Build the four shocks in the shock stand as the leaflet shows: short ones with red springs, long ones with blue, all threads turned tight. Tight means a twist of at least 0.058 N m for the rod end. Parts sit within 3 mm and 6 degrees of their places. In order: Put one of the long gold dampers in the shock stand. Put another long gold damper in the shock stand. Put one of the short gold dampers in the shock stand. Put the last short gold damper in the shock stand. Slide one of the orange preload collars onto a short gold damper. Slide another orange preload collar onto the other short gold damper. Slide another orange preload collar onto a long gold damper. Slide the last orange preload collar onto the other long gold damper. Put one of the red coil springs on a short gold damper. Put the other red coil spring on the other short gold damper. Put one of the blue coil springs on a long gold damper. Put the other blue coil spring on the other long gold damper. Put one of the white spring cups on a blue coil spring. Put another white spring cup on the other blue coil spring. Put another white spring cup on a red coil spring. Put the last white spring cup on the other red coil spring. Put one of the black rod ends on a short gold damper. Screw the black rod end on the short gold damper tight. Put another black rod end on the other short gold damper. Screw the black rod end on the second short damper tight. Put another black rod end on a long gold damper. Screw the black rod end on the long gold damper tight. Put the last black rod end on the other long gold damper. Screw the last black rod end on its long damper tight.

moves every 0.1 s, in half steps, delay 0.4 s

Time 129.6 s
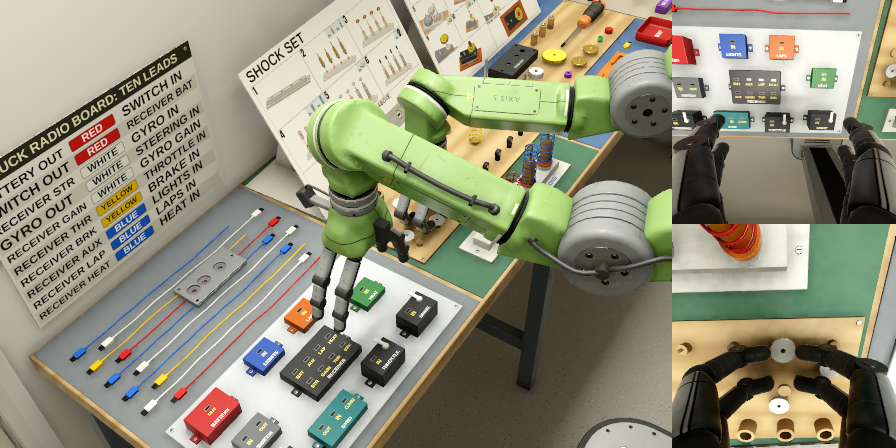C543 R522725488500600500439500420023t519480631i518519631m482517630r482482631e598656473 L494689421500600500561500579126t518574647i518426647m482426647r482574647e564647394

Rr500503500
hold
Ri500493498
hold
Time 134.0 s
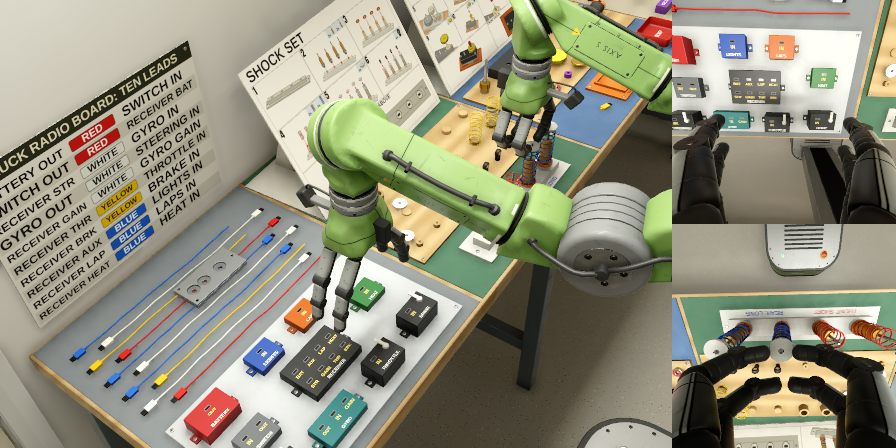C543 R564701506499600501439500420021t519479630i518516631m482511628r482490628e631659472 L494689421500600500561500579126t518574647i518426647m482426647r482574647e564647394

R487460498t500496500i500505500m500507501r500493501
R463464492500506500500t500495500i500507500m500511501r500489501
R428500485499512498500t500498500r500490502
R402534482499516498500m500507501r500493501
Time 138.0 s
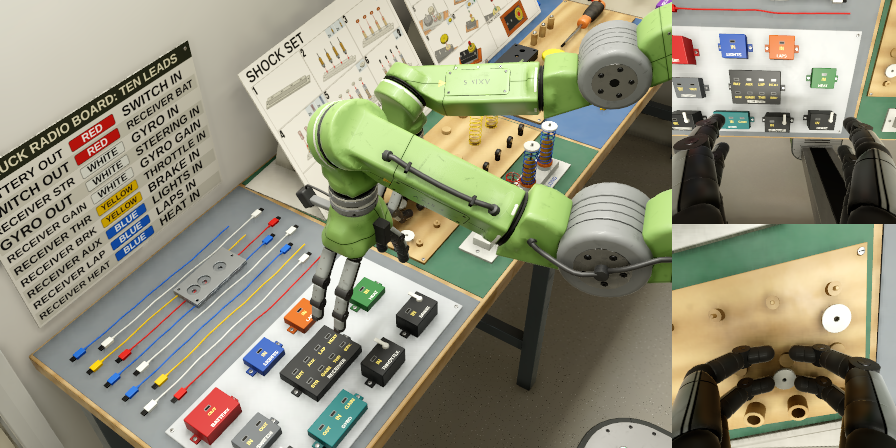C543 R514726496499600500426500433011t519484630i518511629m482518631r482482631e587646478 L494689421500600500561500579126t518574647i518426647m482426647r482574647e564647394

R522450498499504498500
R545438494499510498500
R577442488500516500500
R598452485500520500500
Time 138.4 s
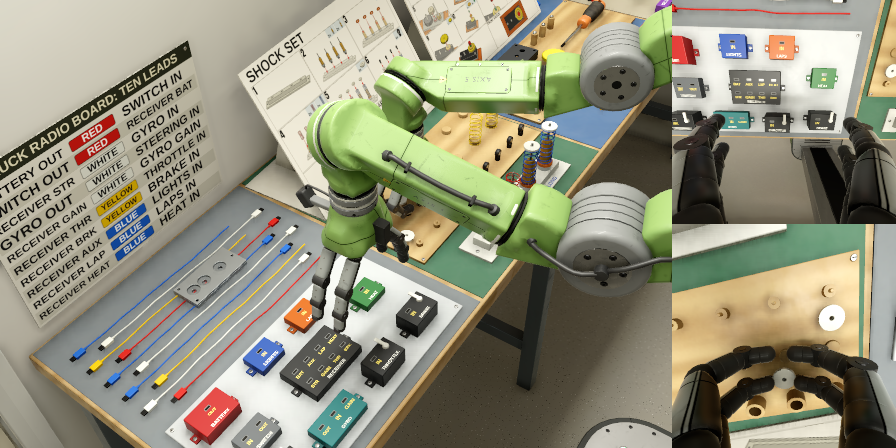C543 R514722496499600500426500433010t519485629i518511628m482518631r482482631e589647478 L494689421500600500561500579126t518574647i518426647m482426647r482574647e564647394

R610458485499524498500
R610458485498524497500
R608458486498524497500
R604460486498524497500
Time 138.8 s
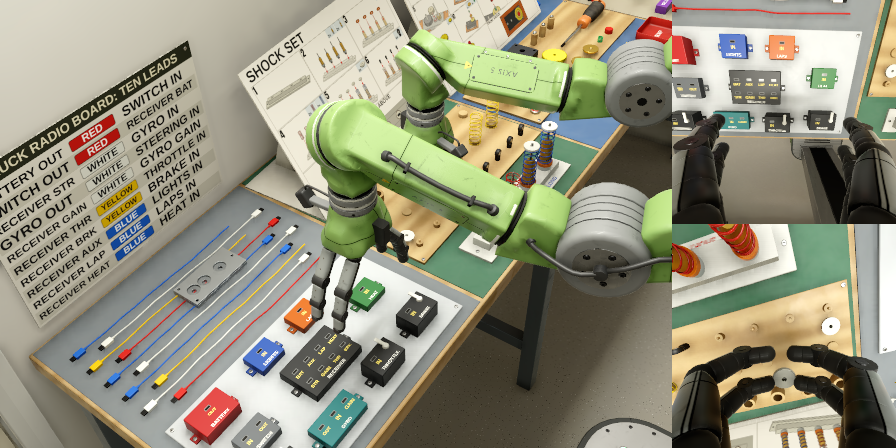C543 R527711494499600500420499440010t519485629i518511628m482518631r482482631e603656475 L494689421500600500561500579126t518574647i518426647m482426647r482574647e564647394

R588466486500522496500
R568474489500516496500
R541486494501510497500
hold
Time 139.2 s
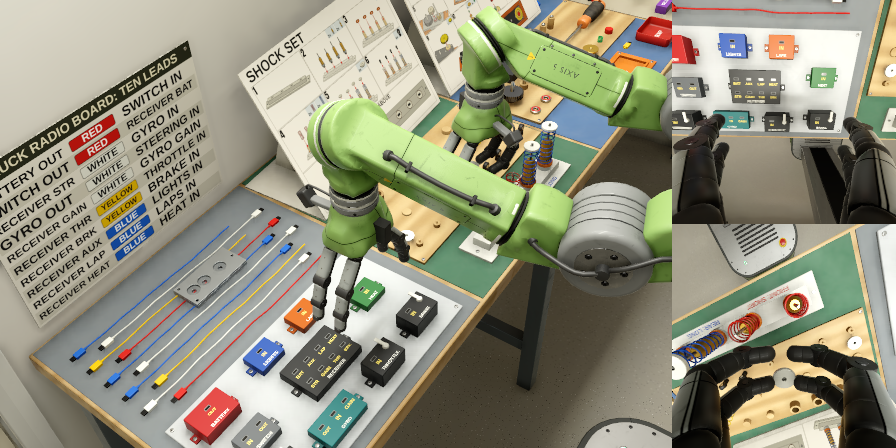C543 R549702492498600500411498455010t519485629i518511628m482518631r482482631e621661471 L494689421500600500561500579126t518574647i518426647m482426647r482574647e564647394

R503500501
Re498486501 Le498502501
hold
hold
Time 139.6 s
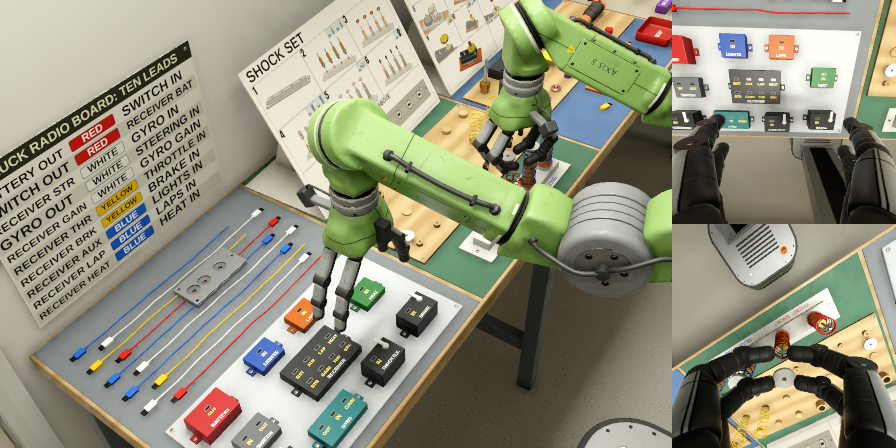C543 R558698490499600500407499462010t519485629i518511628m482518631r482482631e628661469 L494689421500600500561500579126t518574647i518426647m482426647r482574647e564647394

hold
hold
hold
hold
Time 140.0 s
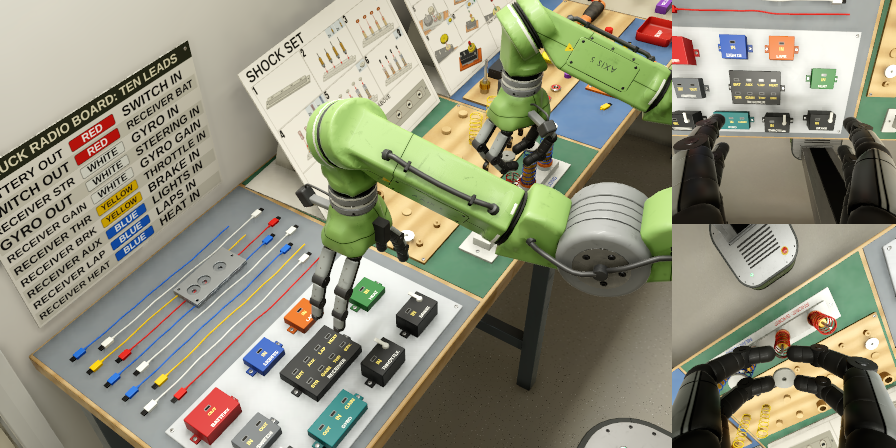C543 R558699490500600500408500462010t519485629i518511628m482518631r482482631e628660469 L494689421500600500561500579126t518574647i518426647m482426647r482574647e564647394

R510506485503500501500
R516514472504500502500
R515518475
R507518489
R502518496
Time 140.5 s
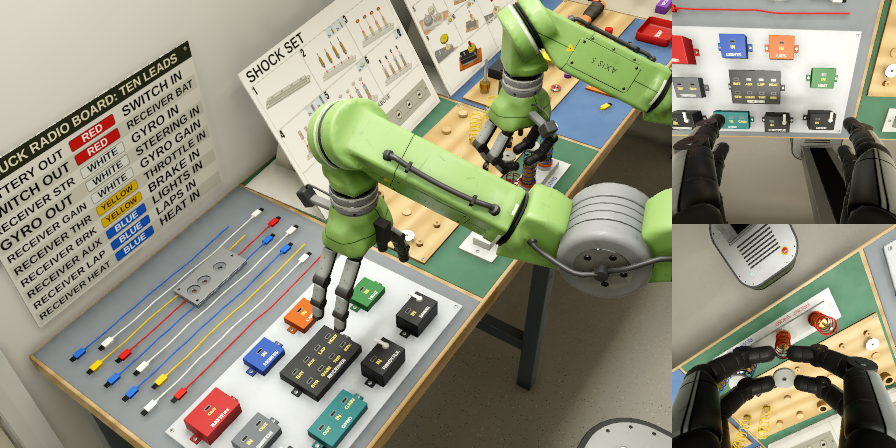C543 R558698490500600500407500462010t519485629i518511628m482518631r482482631e629660468 L494689421500600500561500579126t518574647i518426647m482426647r482574647e564648394

R502518499
R502516499
R502512499
R503508501
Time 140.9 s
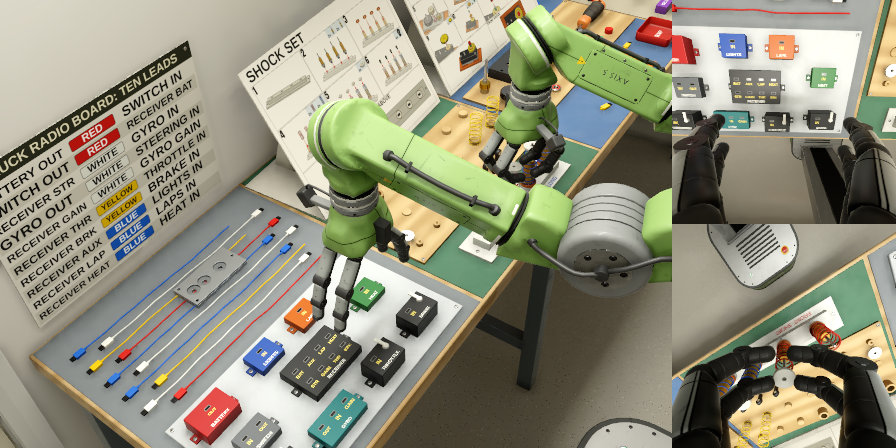C543 R560702486499600502408500462010t519485629i518511628m482518631r482482631e632663467 L494689421500600500561500579126t518574647i518426647m482426647r482574647e564648394

R503502501
hold
hold
hold
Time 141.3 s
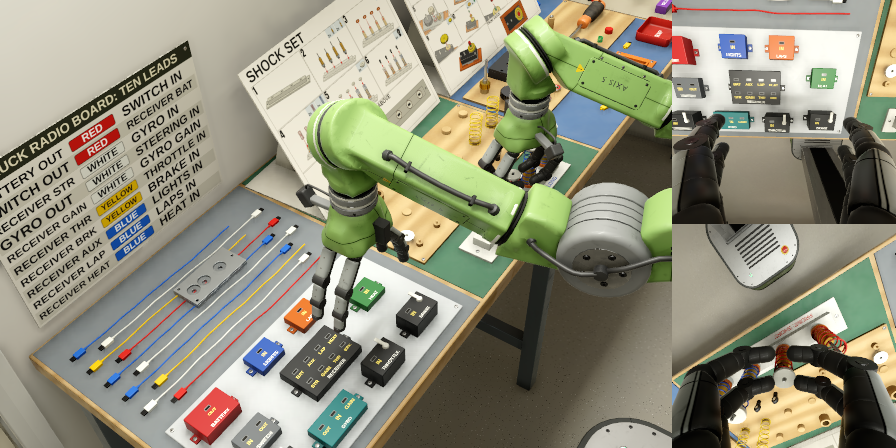C543 R560706486499600502407500462010t519485629i518511628m482518631r482482631e633664467 L494689421500600500561500579126t518574647i518426647m482426647r482574647e564648394

hold
Rt500499500i500501500m500495497r500505497
Rt500496501i500506501m500500499r500501499
Rt500492502i500512502m500505500r500495500
R502494499t500492501i500513502m500506500r500493500
R493472500503500501500i500509501m500506500
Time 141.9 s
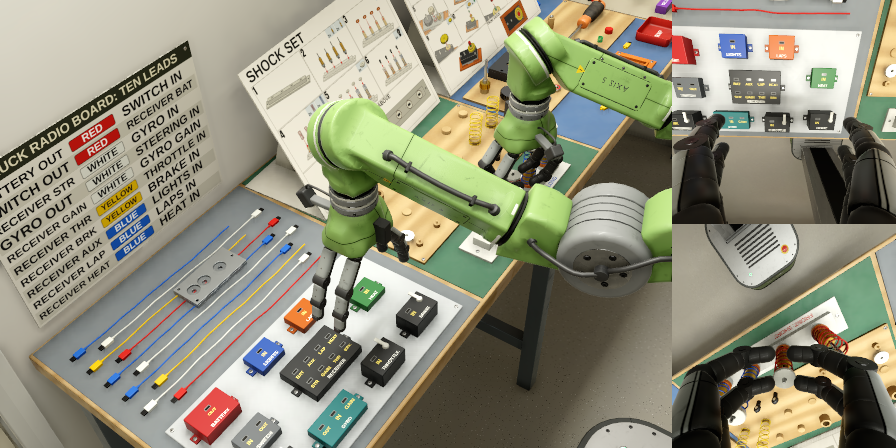C543 R560706486499600502408500462010t519484629i518511628m482518631r482482631e633664467 L494689421500600500561500579126t518574647i518426647m482426647r482574647e563648394

R480452498503502501500t500498500
R444466497504506502500
R410496494505510501500
R389518495507512503500
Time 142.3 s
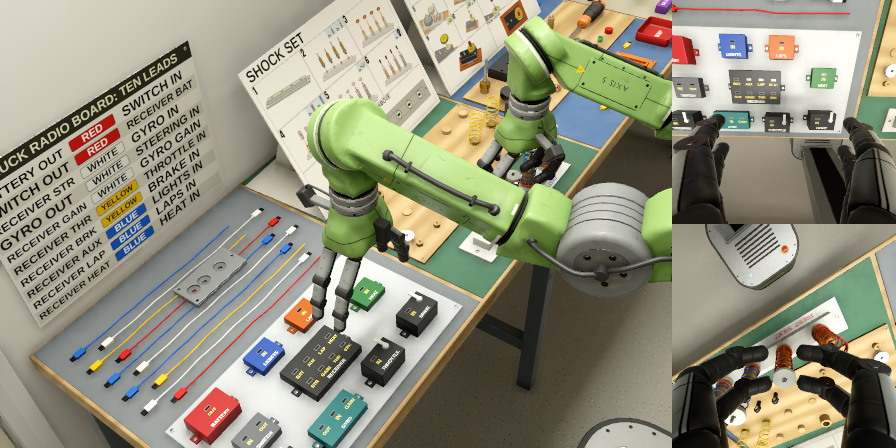C543 R559704486499600502408500462031t519476630i518523630m482523630r482477630e632663467 L494689421500600500561500579126t518574647i518426647m482426647r482574647e563648394

R386526494507512503500
R388530493508512505500
R390530492508510505500
R395540493508510505500
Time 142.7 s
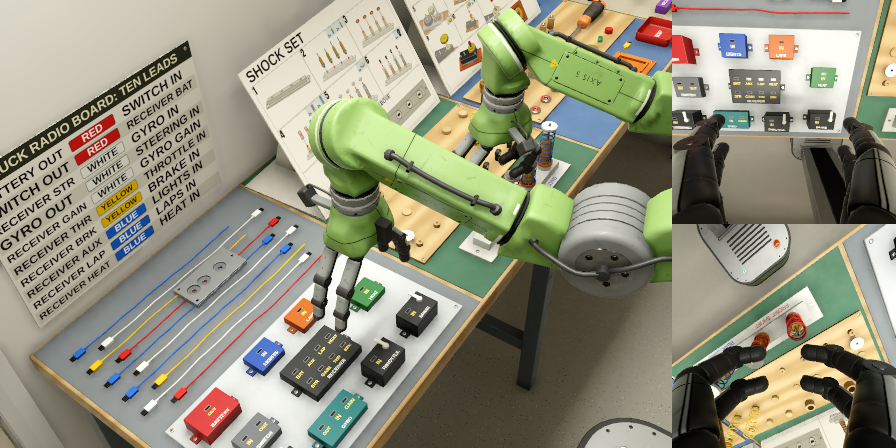C543 R543701485499600506405501468033t519476630i518525630m482525630r482475630e617660468 L494689421500600500561500579126t518574647i518426647m482426647r482574647e564648394

R408550495506510506500
R439560495504506507500
R468558498501504506500
R492540498
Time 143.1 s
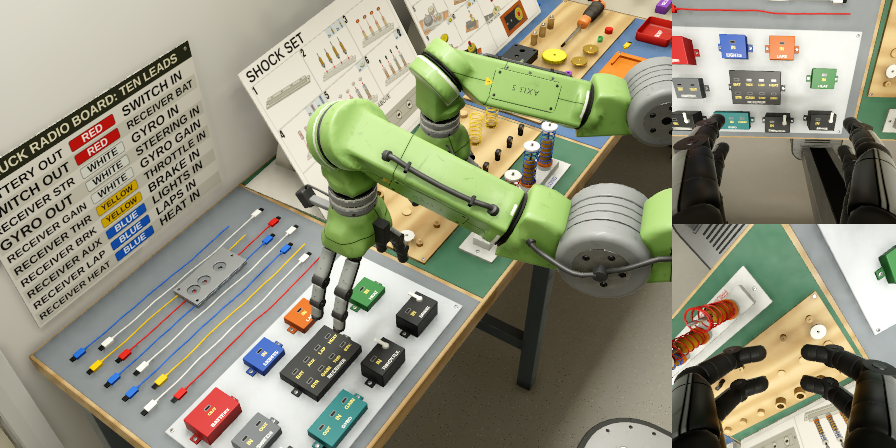C543 R520709484499599511403502475033t519476630i518525630m482525630r482475630e598654468 L494689421500600500561500579126t518574647i518426647m482426647r482574647e564648394

R500514500
hold
hold
R503524501e500514500
